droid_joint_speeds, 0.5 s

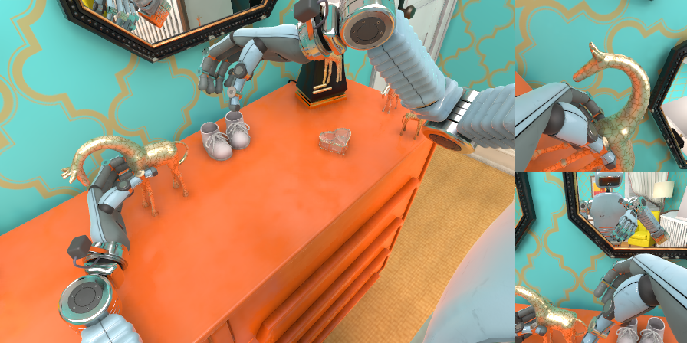R joints 37 37 -12 132 39 -82 73, 522 -53 1097, 4 65 -76, 100 -3 3, 64, tips 16 49 128, 25 129 127, 7 129 128, -12 130 123, -28 132 107. L joints 16 13 5 88 97 -40 18, 598 98 975, 4 -99 14, -100 -4 3, 36, tips 16 -65 128, 24 -120 127, 6 -114 127, -11 -114 123, -27 -121 106. Torso joints 408. Camera 122 201 1358, 57 -45 -69, -67 -74 -7

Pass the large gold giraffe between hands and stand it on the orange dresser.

[0.00, 0.00, 0.00, -0.01, 0.00, 0.00, 0.00, 0.41, 0.000, 0.000, 0.000, 0.000, 0.000, 0.000, 0.000, 0.000, 0.000, 0.000, 0.000, 0.000, 0.000, 0.000, 0.000, 0.00, -0.01, 0.01, -0.02, 0.01, -0.01, -0.03, 0.81, 0.000, 0.000, 0.000, 0.000, 0.000, 0.000, 0.000, 0.000, 0.000, 0.000, 0.000, 0.000, 0.000, 0.000, 0.000, 0.000]
